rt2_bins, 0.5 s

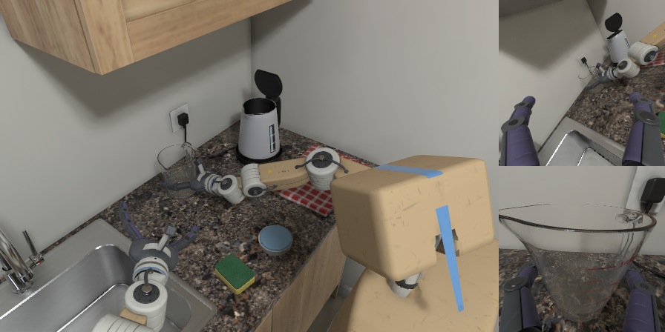R 765 -160 67, 97 0 -25, 0 -100 0, 122, tips 0 -70 146, 0 68 148. L 501 116 258, 69 -70 -17, -68 -55 -49, 126, tips 0 81 142, 0 -81 143. Camera 13 416 829, 49 -61 -62, -79 -61 -1

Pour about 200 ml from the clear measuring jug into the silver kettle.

0 132 128 127 128 128 128 21 128 131 128 128 124 128 128 128 128 128 128 128 0 128 128 128 128 128 128
